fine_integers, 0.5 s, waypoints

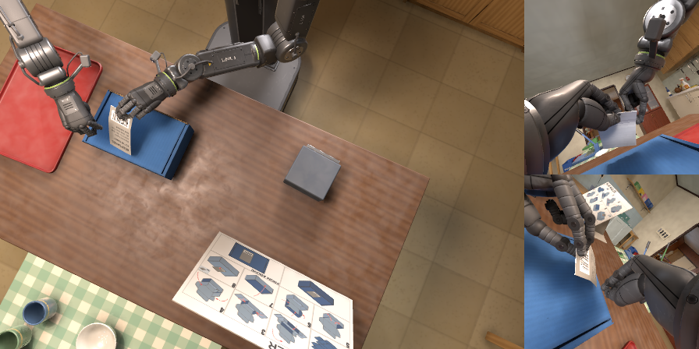R 562 -140 143, 15 15 -98, 68 70 21, 0, tips 11 37 102, 21 40 105, 4 42 105, -8 35 51, -18 33 46. L 504 -86 169, 75 -49 -44, -50 0 -87, 0, tips 13 -35 104, 20 -42 105, 5 -46 105, -8 -36 47, -18 -35 43. Base. Camera 607 341 1047, -12 -5 -99, -41 91 1
56224,-14046,14333,11407,28246,2951,0,1143,3727,10223,2065,4046,10505,361,4207,10538,-812,3452,5060,-1814,3333,4594,50432,-8630,16860,-14128,19212,-14006,0,1282,-3486,10381,2011,-4232,10506,502,-4635,10479,-846,-3570,4723,-1832,-3546,4307,0,0,0

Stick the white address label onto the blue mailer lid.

56275,-13985,14348,11409,28246,2952,0,1063,3863,10159,2036,3970,10514,379,4135,10464,-815,3457,5044,-1795,3331,4594,50506,-8418,16778,-14128,19217,-14001,8,1562,-4110,10164,1844,-3663,10298,494,-4424,10374,-890,-3506,4781,-1803,-3553,4316,-1,-1,3
